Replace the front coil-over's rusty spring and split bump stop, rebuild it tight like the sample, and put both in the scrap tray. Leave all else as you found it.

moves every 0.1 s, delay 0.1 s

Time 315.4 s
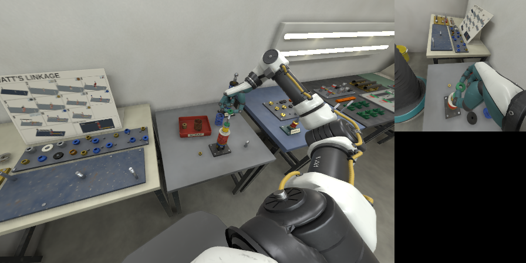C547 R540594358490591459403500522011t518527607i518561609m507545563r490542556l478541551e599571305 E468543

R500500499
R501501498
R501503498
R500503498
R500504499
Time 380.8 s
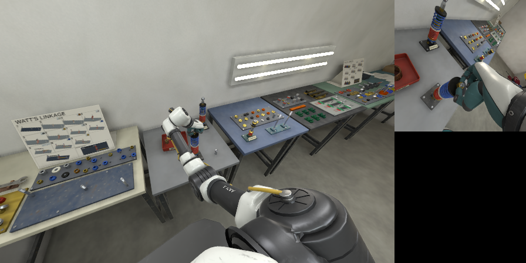C543 R497644391499600500586501552004t518533606i518560608m507543564r490541557l478541552e505616305 E468543

R498498498500521499500
R499498498m500501499r500502499
R499498498500500500500
hold
Rt500507497i502491495
R499498498500499500500t500502499i501497499r500499500
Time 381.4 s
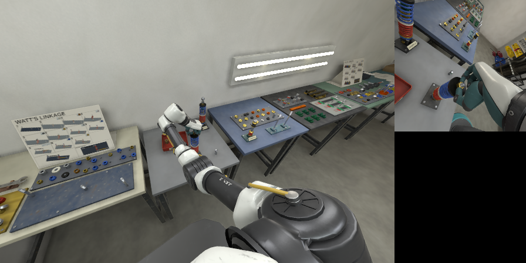C543 R497644390500600500594500535005t518533606i518560608m507545562r490543556l478542551e503611308 E468543

R499498498500497500500t500499500i500501500
R499498498500496500500t500496500i499504500
R499498498500491500500t500494500i499506499m500499501r500500501
R500499499500474500500t499493501i499508499m500499505r500498503l500499501
R501499500500457500500t499496500i499505499m500498507r500498506l501498505
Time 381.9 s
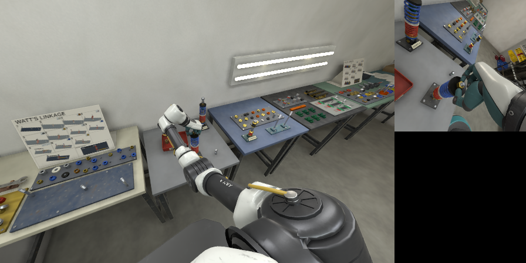C543 R497644390500600500586500551013t518527606i517566608m507544564r490542557l478542551e505615305 E468543

R502498499500447500500t499499500i500502500m500498508r500499504l500498504
R501497499500445500500m500500506r500500503l501499506
R501498499500445500500m500501505r500500502
R500498500501444500500l501499504
R500498500501444501500r500500502l500500502
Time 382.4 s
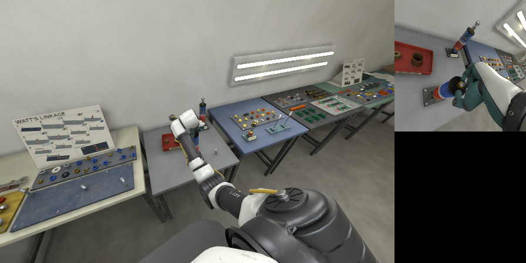C543 R497644391501600500510500599015t517526606i517568608m507544573r490540563l479539558e521627298 E468543

R499498500500444501500r500500502l500500501
R499498500500444500500r500500502
R499498500500444500500r500500502
R500498499499444500500r500500502
R500498499499444501500
